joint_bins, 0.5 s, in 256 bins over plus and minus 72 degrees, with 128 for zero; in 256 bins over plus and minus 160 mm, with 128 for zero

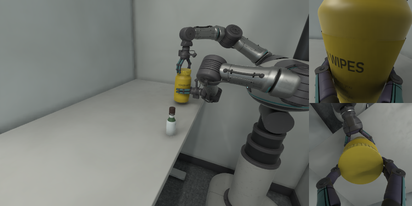R joints 125 8 55 59 -46 -87 -24, 409 -70 183, 0 -1 -100, 44 90 0, 63, tips 0 -37 96, 8 37 97, -8 37 96. L joints 97 -6 52 100 3 88 40, 410 -72 84, 97 -24 -5, -24 -97 1, 76, tips 0 44 97, 8 -43 97, -8 -43 97. Torso joints 189. Camera 206 709 336, 39 -83 -39, -90 -43 2

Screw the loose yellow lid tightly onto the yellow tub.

135 122 110 128 146 134 224 148 128 128 128 128 128 128 128 128 128 129 128 128 128 128 128 128 186 128 128 128 128 128 128 128 128 128 126
